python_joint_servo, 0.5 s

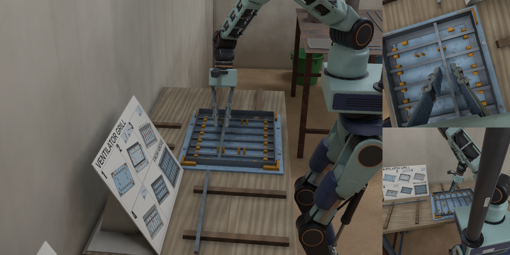R joints -39 50 -48 119 -103 -58 30, 450 100 89, 0 36 -93, 100 0 0, 23. Torso joints 406. Base. Camera 334 1696 860, 12 -89 -45, -99 -13 -2
arm.servo_j([-0.683, 0.875, -0.834, 2.069, -1.803, -1.009, 0.522])
arm.gripper.move(0.023)
torso.move(0.406)
base.move(0.000, 0.000, 0.000)

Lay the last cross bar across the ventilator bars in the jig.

arm.servo_j([-0.903, 0.868, -0.801, 1.974, -1.785, -0.958, 0.800])
